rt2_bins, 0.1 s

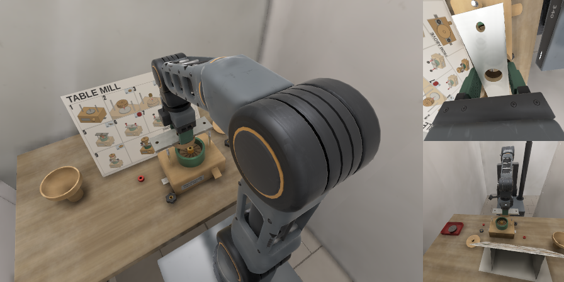R 398 -2 229, 1 1 -100, -100 -1 -1, 52. Base. Camera 7 127 662, 56 -33 -76, -51 -86 0

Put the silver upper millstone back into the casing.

0 130 123 118 128 128 128 141 128 128 128
